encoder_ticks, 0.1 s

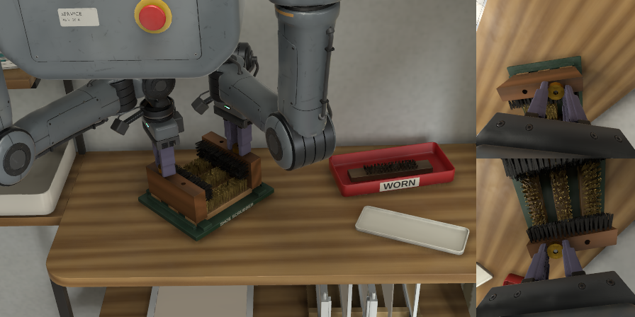R joints -1 1 -29 92 34 -91 38, 388 -106 114, 0 0 -100, 68 73 0, 27. L joints -8 4 -29 100 -29 -91 -4, 310 44 116, 0 0 -100, 88 47 0, 29. Torso joints 604. Base. Camera -925 -237 985, 82 8 -57, 7 -100 -5
2039,2062,1713,3096,2439,1010,2481,27,1959,2089,1713,3185,1720,1009,2007,29,604,0,0,2048

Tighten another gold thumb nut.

2056,2054,1689,3076,2586,1010,2671,0,1967,2073,1744,3170,1580,1000,1807,0,604,0,0,2048
